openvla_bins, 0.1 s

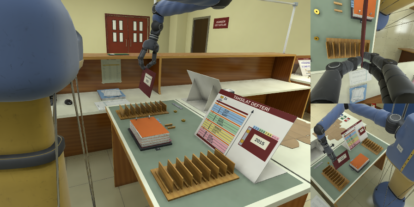R -68 -242 1266, -30 93 22, -87 -18 -46, 0, tips 0 -11 176, 15 9 178, -15 9 178. Base. Camera 1333, 3 -94 -33

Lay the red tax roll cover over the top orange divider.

134 135 114 123 124 141 0 128 128 128 128 128 128 128 128 128 128 128 128
